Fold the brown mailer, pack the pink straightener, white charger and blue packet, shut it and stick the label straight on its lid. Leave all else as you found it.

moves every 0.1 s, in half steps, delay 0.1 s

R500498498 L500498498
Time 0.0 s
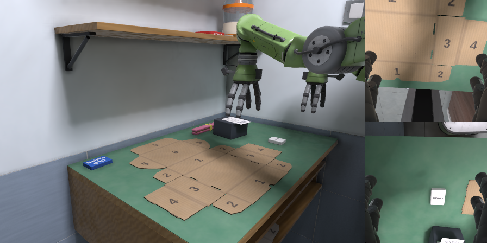C515 R629549502500600500437500423126t518426647i518574647m482574647r482426647e655513435 L550544462500600500563500578126t518574647i518426647m482426647r482574647e579497392

R500504498 L500504498
R502518498e500520500 L502518498e500520500
R502532498e500534500 L502534498e500536500
R500538498e500540500 L500538498e500540500
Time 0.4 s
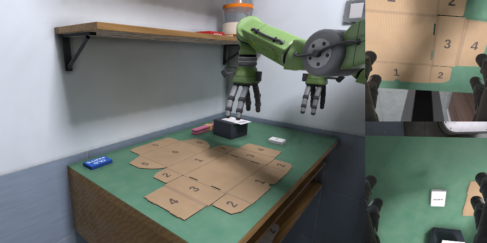C515 R629552502500600500437500423126t518426647i518574647m482574647r482426647e655515435 L550547462500600500563500578126t518574647i518426647m482426647r482574647e579499392

R500530498e500532500 L500530498e500532500
R500516498
hold
hold
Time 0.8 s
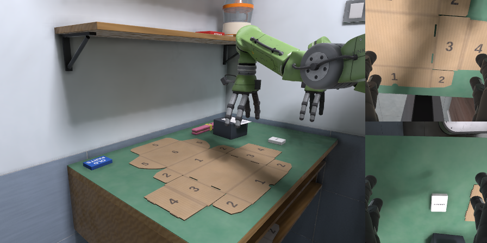C515 R629557502500600500437500423126t518426647i518574647m482574647r482426647e655522435 L550552462500600500563500577126t518574647i518426647m482426647r482574647e579505392

hold
hold
L500500498
B495506498
B487518496
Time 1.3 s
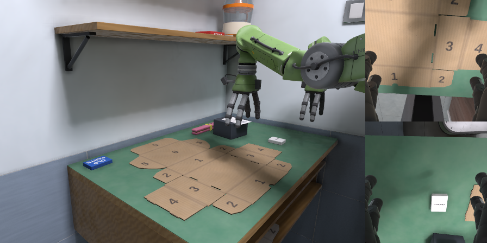C515 R629557502500600500437500423126t518426647i518574647m482574647r482426647e655522435 L550552462500600500563500577126t518574647i518426647m482426647r482574647e579505392

B478531493
B471540490
B468544489
B470542490
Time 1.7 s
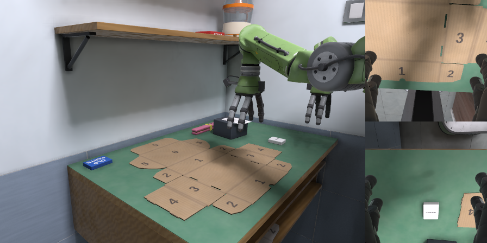C515 R630558489500600499435499424126t518426647i518574647m482574647r482426647e655521420 L551553451500600499565500576126t518574647i518426647m482426647r482574647e578505379

B476534492
B485522495
B494509498
hold
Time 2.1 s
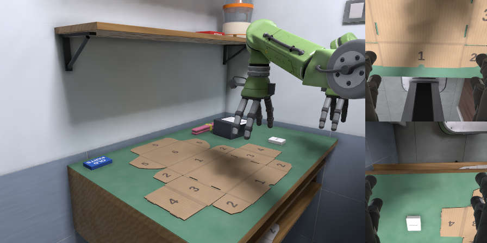C515 R631556469500600501433501425126t518426647i518574647m482574647r482426647e655522402 L551552432500600501566499575126t518574647i518426647m482426647r482574647e577505363

hold
hold
hold
hold
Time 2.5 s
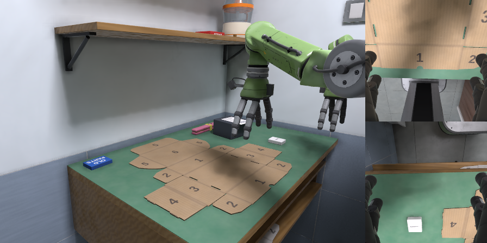C515 R631558471500600499433500425126t518426647i518574647m482574647r482426647e654522402 L551553435500600499567500575126t518574647i518426647m482426647r482574647e577505363

hold
hold
hold
hold
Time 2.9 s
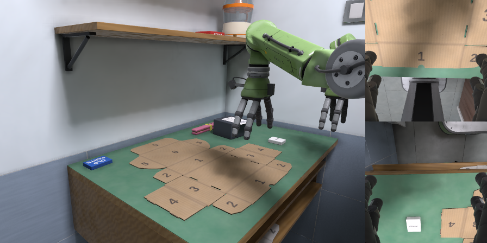C515 R631557470500600500433500425126t518426647i518574647m482574647r482426647e655522402 L551552433500600500567500575126t518574647i518426647m482426647r482574647e577505362

hold
Rt500498499i500502499m500502499r500498499
Rt500490495i500510495m500510495r500490495
Rt500481488i500520489m500520489r500480489
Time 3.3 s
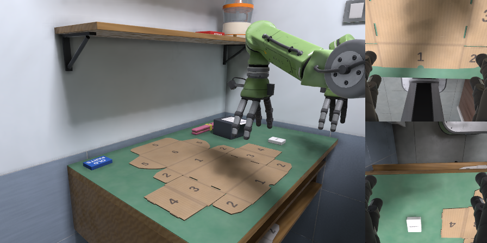C515 R631557470500600500433500425126t518426647i518574647m482574647r482426647e654522402 L551552434500600500567500575126t518574647i518426647m482426647r482574647e577505362

Rt500476483i500525484m500525484r500475484
Rt500481485i500520486m500520486r500480486
hold
Rt500497496
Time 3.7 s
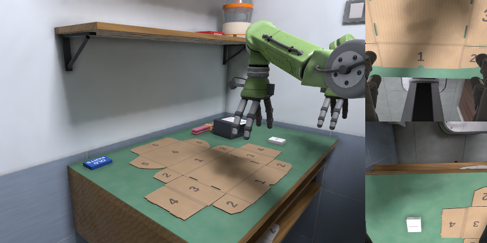C515 R631557470500600500433500425126t518402631i518597633m482597633r482403633e654522402 L551552434500600500567500575126t518574647i518426647m482426647r482574647e577505362

hold
Ri500501499m500501499r500499499
R475500515504500498500 L494502498500478500500
R436504542510500491500e481498551 L482508501500446500500
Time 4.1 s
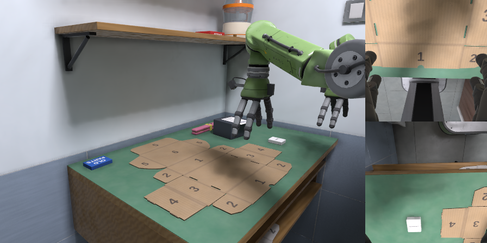C515 R631557470500600500433500425126t518399627i518602629m482602629r482398629e654522402 L551552433500600500565500576126t518574647i518426647m482426647r482574647e577505362

R409506561513500487500e466488566 L474512505500424500500
R400506568515500489500e452492571 L472514506500416500500e492508508
R400504566516500491500e470498540 L474514503500416500500e489518511
R401504564515500489500 L474512501500416500500
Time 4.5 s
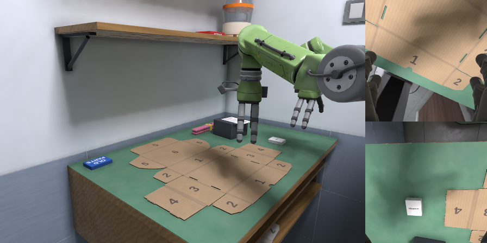C515 R610559486510599510434514426126t518399627i518602629m482602629r482398629e645520418 L545556435500600499508501600126t518574647i518426647m482426647r482574647e574509365

R402502566515500489500 L474512501500416502500
R402502568515500489500 L474512503500416502500
R402506566515498489500 L474514503500416500500
R402506566515498489500 L474512503502416500500
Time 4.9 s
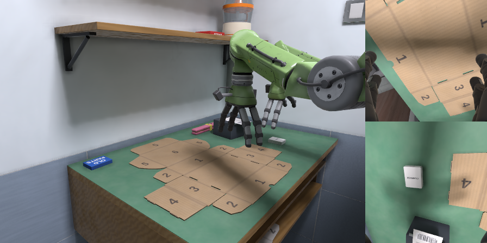C515 R590561501520596520436528428126t518399627i518602629m482602629r482398629e628516433 L540559436500600499448501586126t518574647i518426647m482426647r482574647e571512368

R402504566516500491500 L474512503500416502500
R402504566518500491500 L474512503500418502500
R417520555518498491500 L474512501500418500500
R438546540516498491500 L474514501500416500500
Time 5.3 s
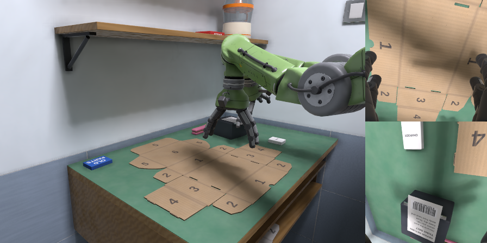C515 R572562513527592528439539431126t518399627i518602629m482602629r482398629e614510442 L534561437500600500412500547126t518574647i518426647m482426647r482574647e569515369

R465566520512498493500 L480514503500416500500
R486570507508500498500 L486518501500416500500
R500562498 L492522498502416502500
R502546496502498502500 L498526498500416502500
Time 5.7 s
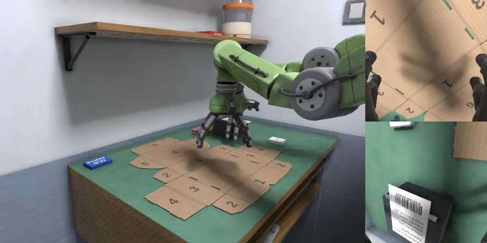C515 R565576518532588534441547434126t518399627i518602629m482602629r482398629e604505447 L530565438500600499401500487126t518574647i518426647m482426647r482574647e566517371

R502528496 L502528498500416500500
L500528500502416500500
R500500498 L500540498500434500500
L500556498500464500500
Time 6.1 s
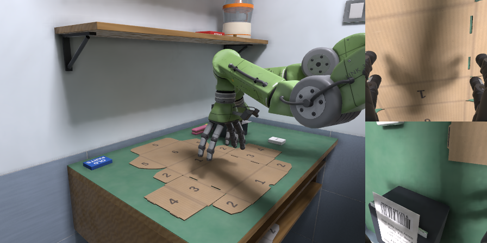C515 R565581518531589535442547434126t518399627i518602629m482602629r482398629e603506447 L530572438500600500426500433126t518574647i518426647m482426647r482574647e566520371

Ri500501499m500501499 L502566498500486500500
L502566498
L502560498
L502550498
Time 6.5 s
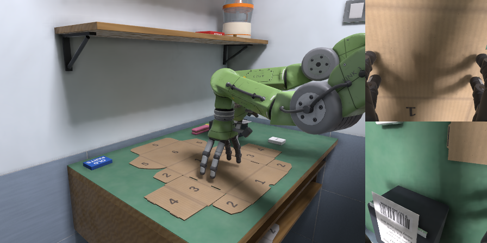C515 R565581518530589535442546433126t518399627i518601629m482601629r482398629e603506447 L530586438501600499434500425126t518574647i518426647m482426647r482574647e567523370

Ri500502499m500502499 L500532498
R502500498 L502528494500500500500
Ri500501500m500501500 Lr500498501
Ri500499501m500499501 Lt500498501
